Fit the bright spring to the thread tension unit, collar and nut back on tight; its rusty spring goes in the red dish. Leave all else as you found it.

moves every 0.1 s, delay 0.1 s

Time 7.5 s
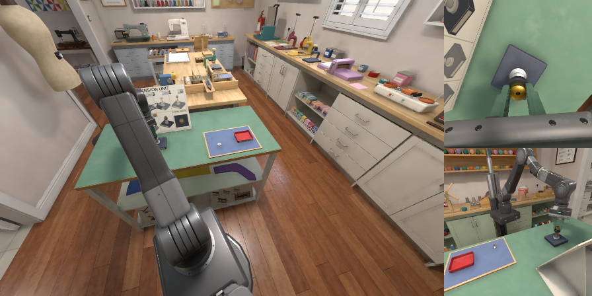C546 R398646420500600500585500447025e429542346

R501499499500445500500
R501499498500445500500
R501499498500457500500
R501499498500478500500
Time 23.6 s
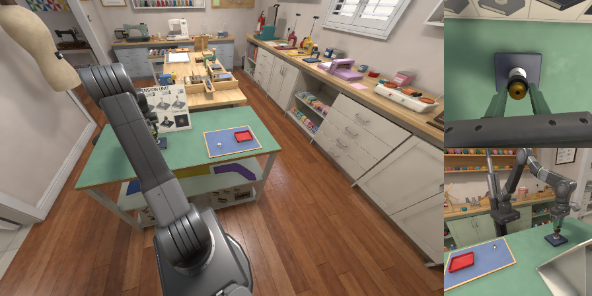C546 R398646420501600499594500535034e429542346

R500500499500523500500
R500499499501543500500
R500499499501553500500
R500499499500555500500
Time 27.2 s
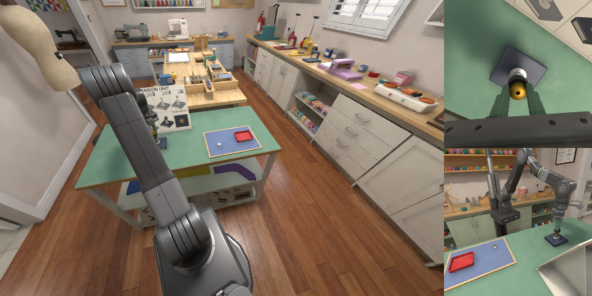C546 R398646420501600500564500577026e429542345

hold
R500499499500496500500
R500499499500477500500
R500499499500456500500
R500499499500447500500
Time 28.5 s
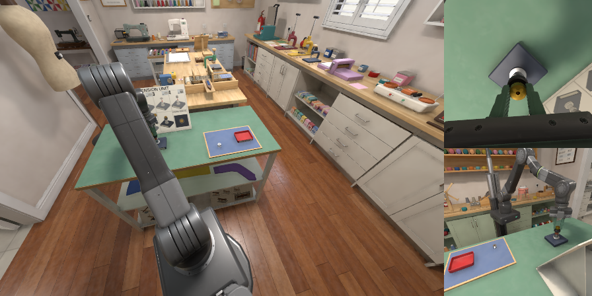C546 R398646420500600501404500529026e429542345

R501498499500445500500
R501498499500445500500
R500498499500445500500
R500498499500445500500
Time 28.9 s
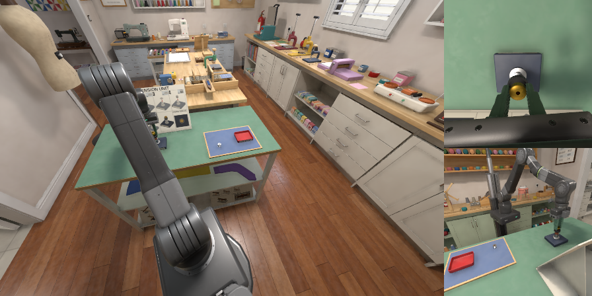C546 R398646420500600500414500449026e429542345

R500497499500445500500
R501497499500444500500
R501497499500444500500
R501497499500445500500
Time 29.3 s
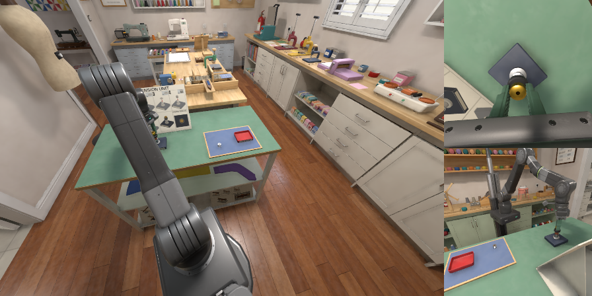C546 R398646420500600500479500402026e429542345

R501497499500445500500
R501497499500445500500
R501497499500445500500
R501497499500445500500
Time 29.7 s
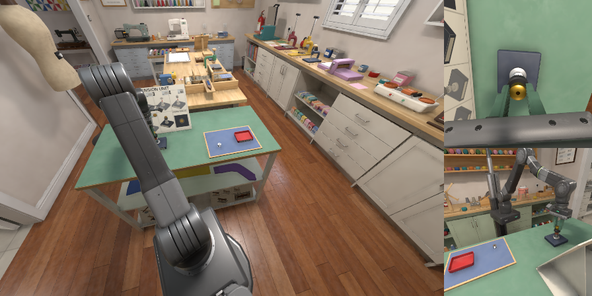C546 R398646420500600500557500418026e429542345

R501497499500445500500
R501497499500445500500
R501497499500444500500
R501497499500444500500
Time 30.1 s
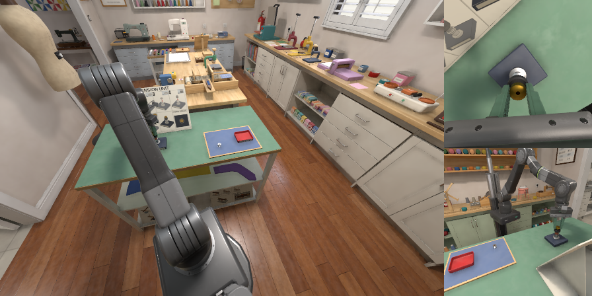C546 R398646420500600500599500486026e429542345

R501496499500449500500
R501497499500468500500
R501497499500488500500
hold
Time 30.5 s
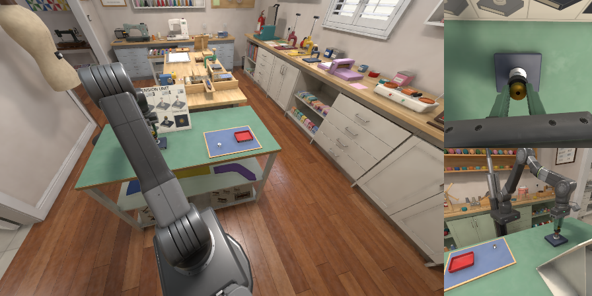C546 R398646420500600500594500535026e429542345

hold
R501499499
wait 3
R501499499500500500510
R501499499500500500508
hold
hold
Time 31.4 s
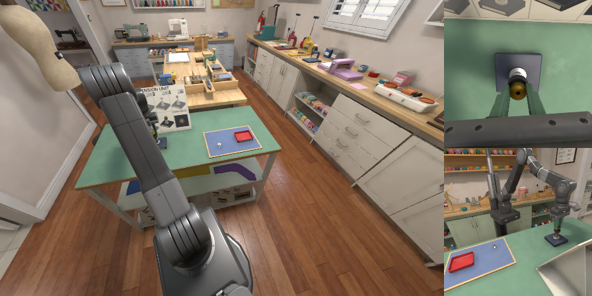C546 R398646420500600500594500535033e429542345

R500499499500501500500
R500499499500518500500
R500498499500540500500
R501498499500553500500
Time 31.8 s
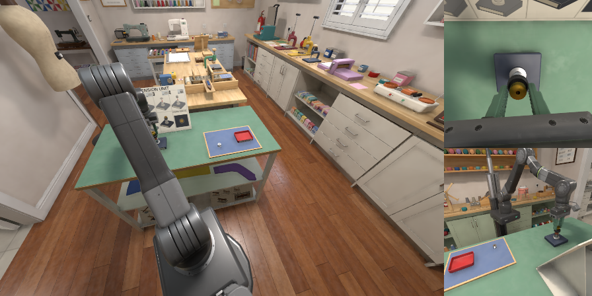C546 R398645420500600499599500517034e429542345

R501498499500555500500
R500499499500555500500
R500499500500555500500
R500499500500555500500
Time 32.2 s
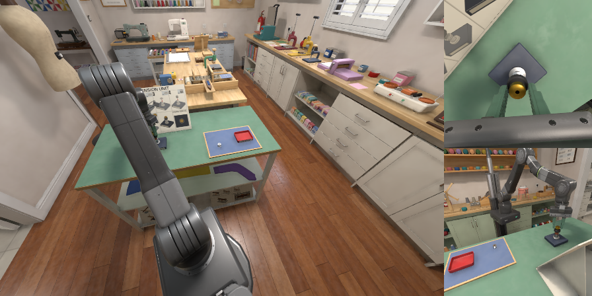C546 R398645420500600499580500439034e429542345

R501500499500555500500
R501500499500555500500
R501499499500556500500
R500499499500556500500
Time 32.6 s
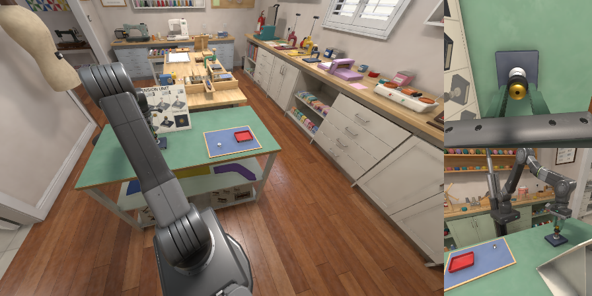C546 R398645420499600500510500400034e430542345

R500499499500555500500
R501499500500555500500
R501499500500555500500
R501500499500555500500
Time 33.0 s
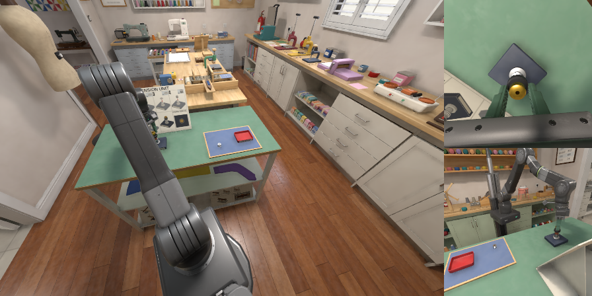C546 R398645420499600500433500425034e430541345

R500500499500555500500
R500499499500555500500
R501499499500555500500
R501499499500555500500
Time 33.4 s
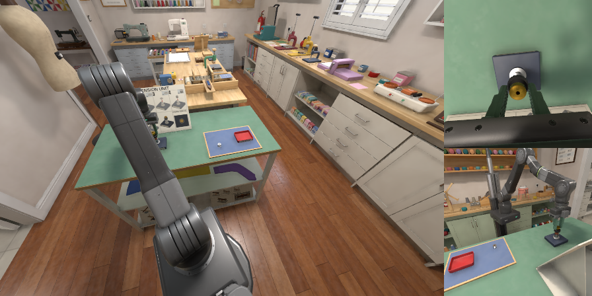C546 R398645420500600500400500498034e429541345

R501500499500555500500
R500500499500555500500
R500499499500555500500
R501499500500555500500
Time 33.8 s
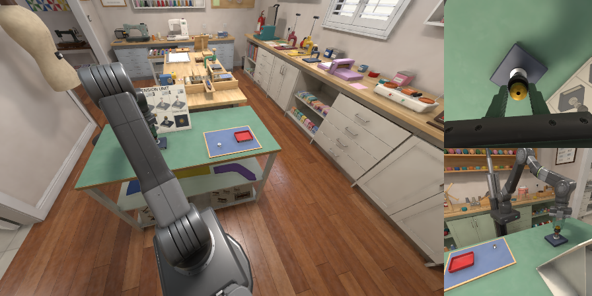C546 R398646420501600500430500572034e429542345

R501499500500555500500
R501500499501556500500
R500500499501556500500
R500499499500555500500
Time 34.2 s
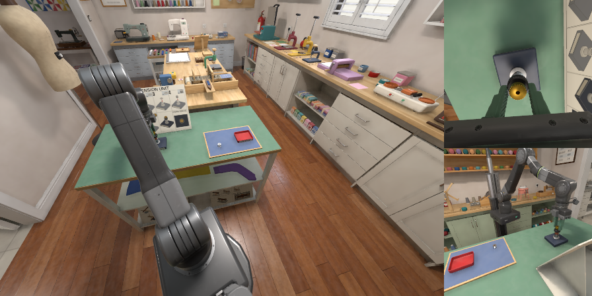C546 R398646420501600500506500600034e429542345

R501499499500553500500
R501500499500536500500
R501499499500515500500
hold
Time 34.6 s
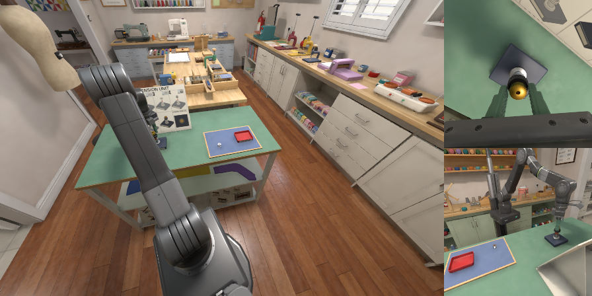C546 R398646420501600499563500578034e429542345

R500499499501500500488
hold
hold
hold
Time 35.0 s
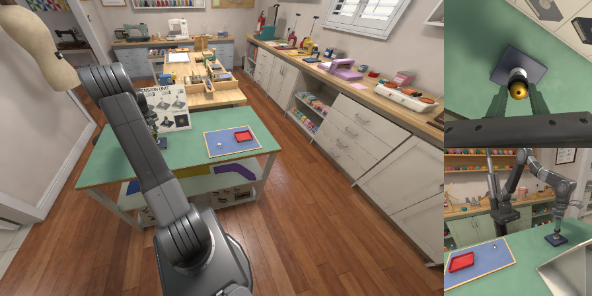C546 R398646420501600500564499577034e429542345

hold
hold
R500499499500498500500
R500499499500482500500
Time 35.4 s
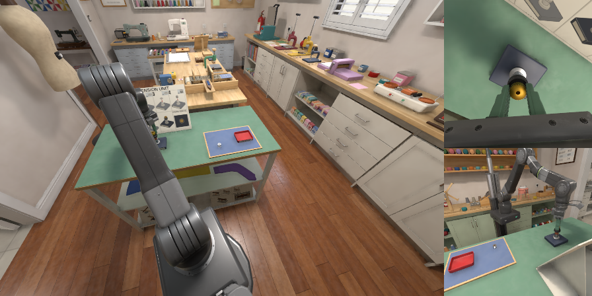C546 R398646420501600500564499577026e429542345

R500499499500460500500
R500499499500448500500
R500499499499445500500
R500499499499445500500
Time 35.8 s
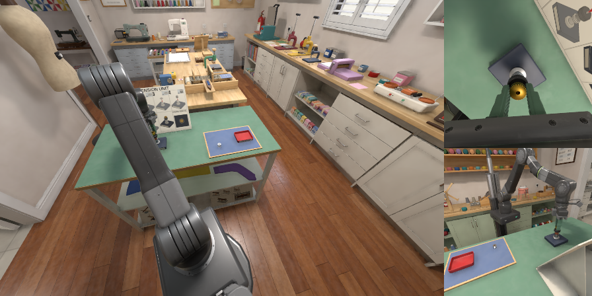C546 R398646420501600500510499600026e429542345

R500499499500445500500
R500499499500445500500
R500499499500445500500
R500498499500444500500
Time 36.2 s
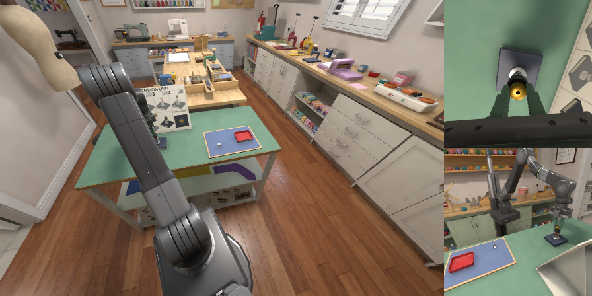C546 R398646420501600501434500575026e429542345

R500498498499444500500
R500498498499445500500
R500498498500445500500
R500498498500445500500
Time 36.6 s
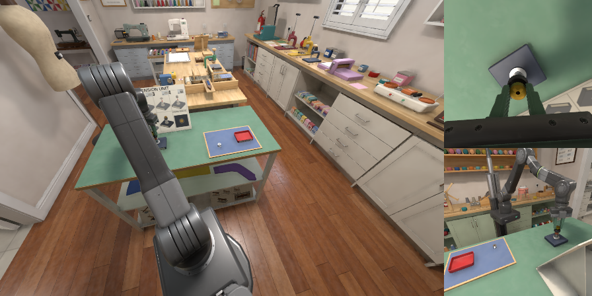C546 R398645420500600501400500502026e429541345

R501498498500445500500
R501498498500445500500
R501498498500445500500
R501498498500445500500
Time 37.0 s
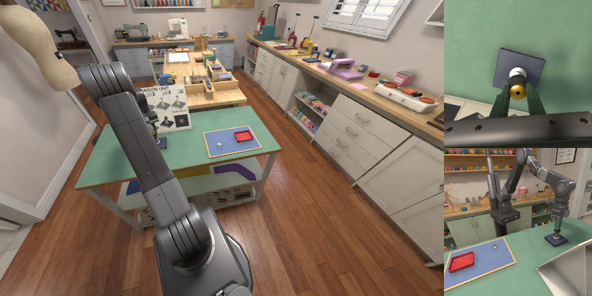C546 R398645420499600501430500428026e430541345

R501498498500445500500
R501498499500445499500
R501498499500445499500
R501497499500444500500
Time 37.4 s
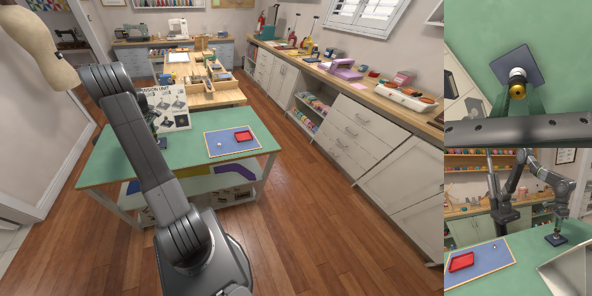C546 R398645420500600500505500400026e429542345

R501497499500444500500
R501497499500445500500
R501497499500445500500
R501497499500445500500
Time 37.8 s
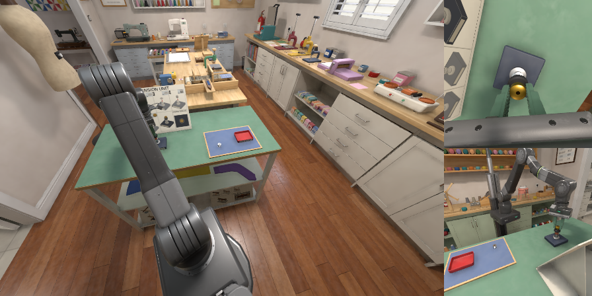C546 R398645420500600499577500436026e430542345

R501497499500445500500
R501497499500445500500
R500499499500446500500
R500500499500463500500
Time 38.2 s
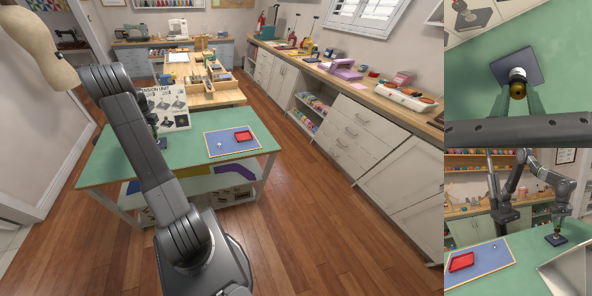C546 R398645420500600499599500512026e429542345

R501499499500485500500
R501499499
hold
hold
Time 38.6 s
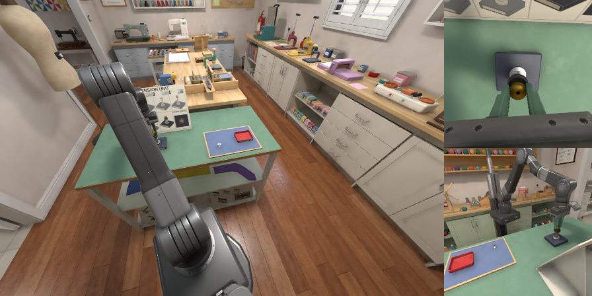C546 R398645420501600499594500535026e429542345

R501491499
R504482499
R520482497500504500500
R539489495500509500500
R550499494500512500500
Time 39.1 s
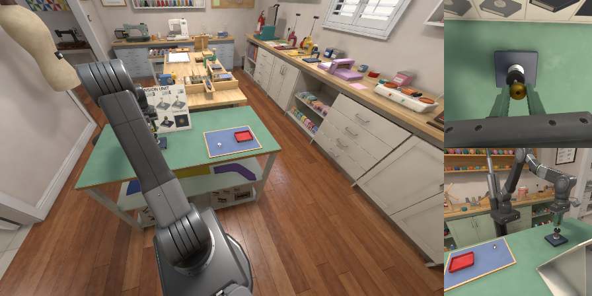C546 R404639419501600500595500531026e435537343

R553508493500513500500
R547521494500511500500
R538533495500508500500
R524543496
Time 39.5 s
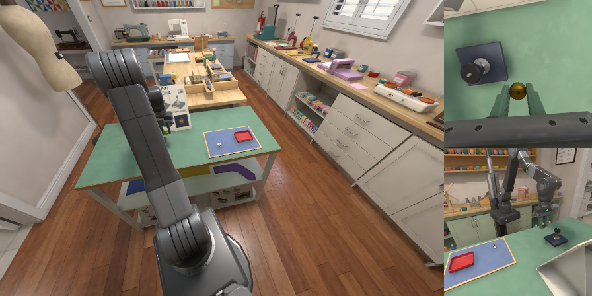C546 R424645417500600499599500514026e443534344

R512547498500502500500
R505541499
R501531499
R500520498
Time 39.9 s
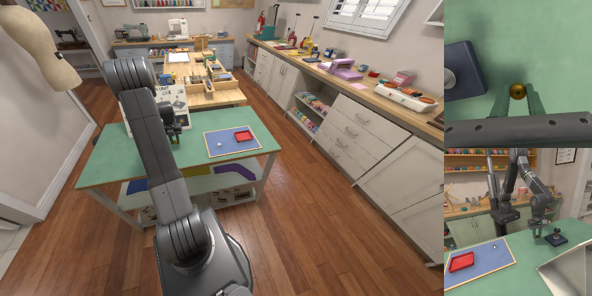C546 R429664417500600499599500511026e441542352

R500512498
R500506499
hold
hold
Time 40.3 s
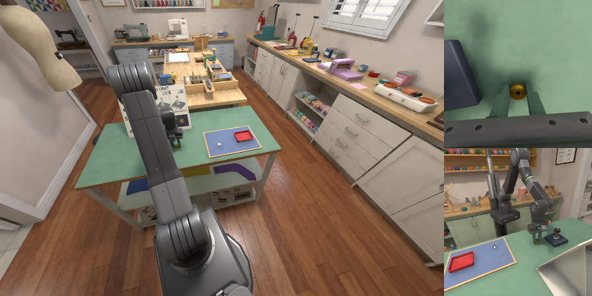C546 R429669416500600499599500511026e440543353

R500500500500500500515
hold
hold
hold
hold
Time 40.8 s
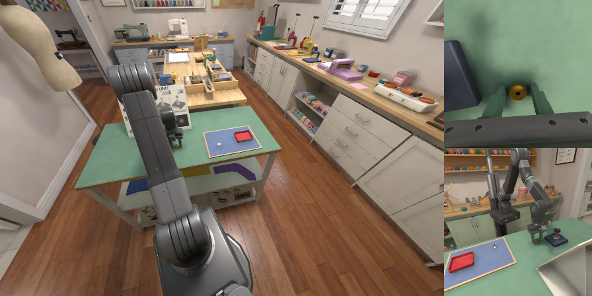C546 R429669416500600499599500511041e440544353

hold
R500495499
R500486499
R500474499
R500459499
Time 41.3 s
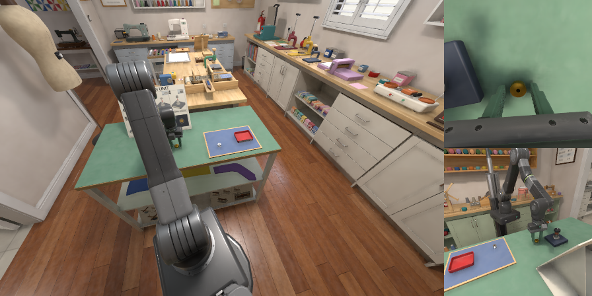C546 R429663416500600499599500511041e441541351

R495449500500499500513
R485449501500498500500
R472458502500497500500
R458475504500493499500
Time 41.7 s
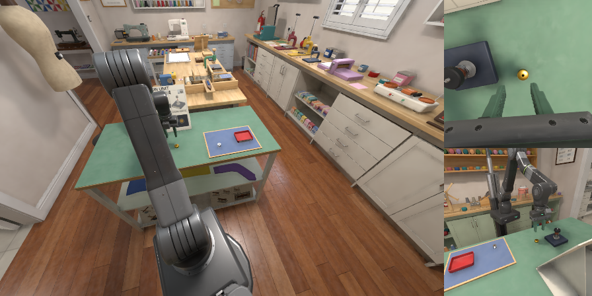C546 R422643417500600500599500514053e442533343

R450489505500491499500
R450499505500492500500
R458502504500493501500
R471502502500495501500
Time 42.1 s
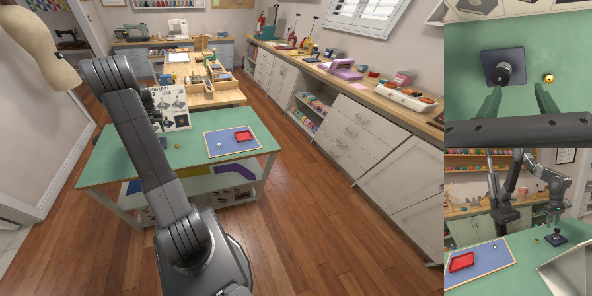C546 R402641420501600499597500526054e432539344

R484501501500497500500
R494500500
hold
hold
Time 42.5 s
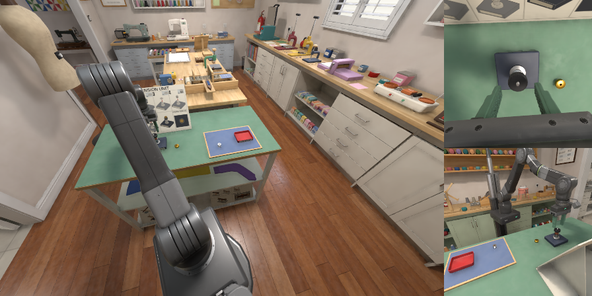C546 R398642420501600499596499528054e430541344

hold
R500504499
R500509499
R500515499
R501517499
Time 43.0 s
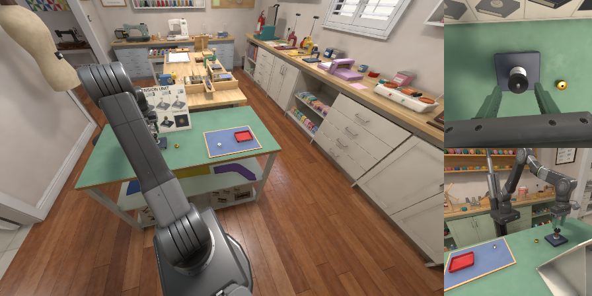C546 R398645420501600499596499528054e429542345

R501514500
R501508500
R501503499
hold
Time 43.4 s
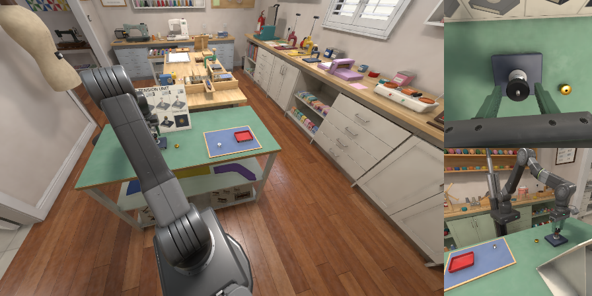C546 R398650420501600499596499528054e428544347

hold
R500499500500500501479
hold
hold
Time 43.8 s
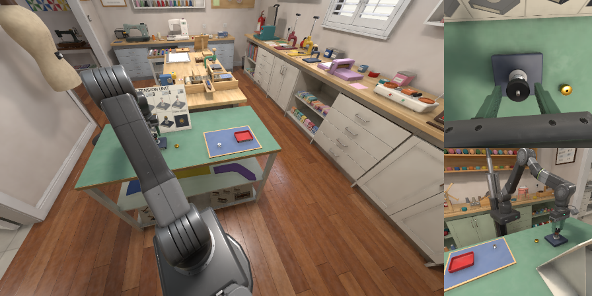C546 R398650420500600499596500528048e428544347

hold
hold
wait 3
R501492499
R501483499
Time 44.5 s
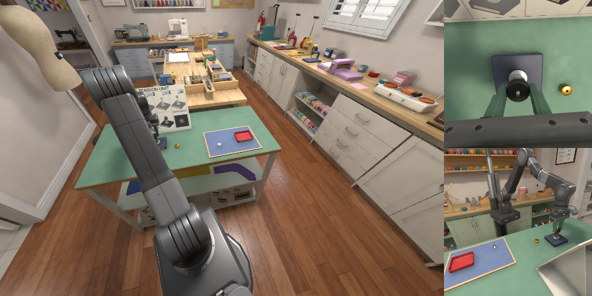C546 R398649420500600499596500528037e429543346

R503473500
R509471502500501500500
R525481508500505500500
R541494513500508500500
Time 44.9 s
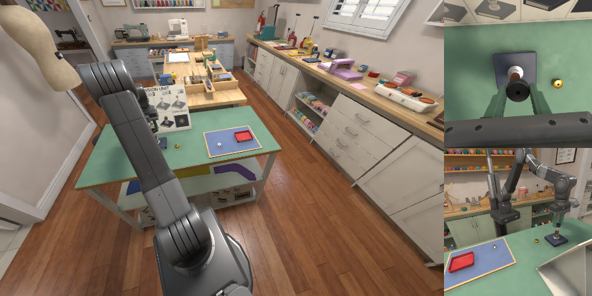C546 R403639422500600500597500525037e433539345

R548507516500510500500
R546515515501511500500
R538527512501508500500
R528538509500504499500
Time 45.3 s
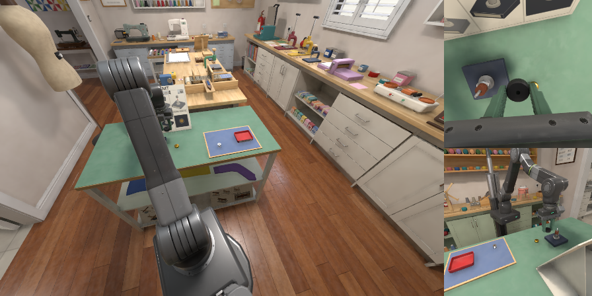C546 R421645428499600500599501511037e440540350

R516545505500502499500
R507544502
R502535499
R500525499
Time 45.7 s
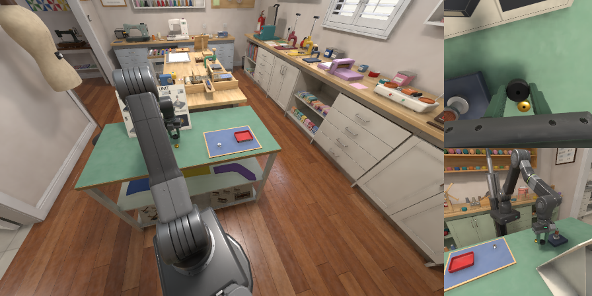C546 R426664430500600499600500510037e440548358

R500516499
R500510499
R500505499
hold
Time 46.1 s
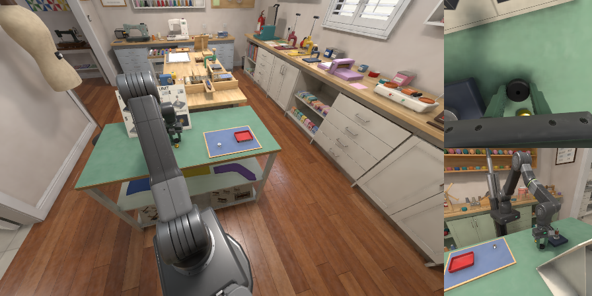C546 R426669430500600500600500510037e439551359

hold
R500500499500500500515
hold
hold
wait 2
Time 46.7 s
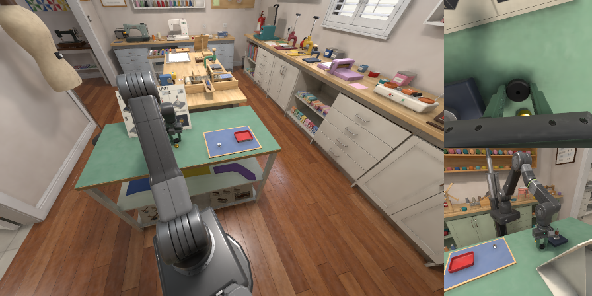C546 R426669430500600500600500510052e439551360

hold
R501494499
R501485499
R500471499
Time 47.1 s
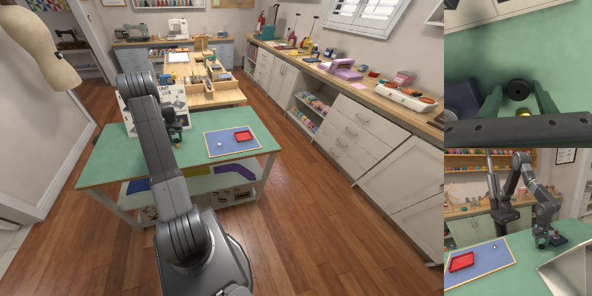C546 R426667430500600500600500510052e439550358

R499457499
R494449497500499500486
R485450494
R473461490500496500500
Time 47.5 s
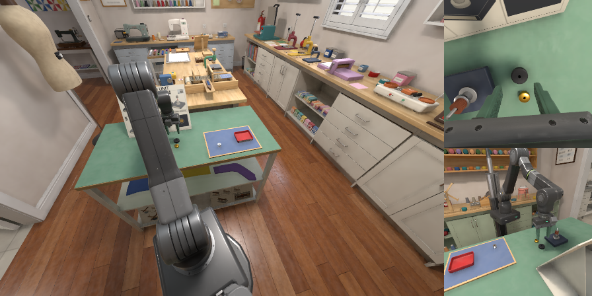C546 R423647429500600500599500510052e441541351

R460476485500492500500
R454489483500490500500
R455499483500490500500
R464502486499492500500
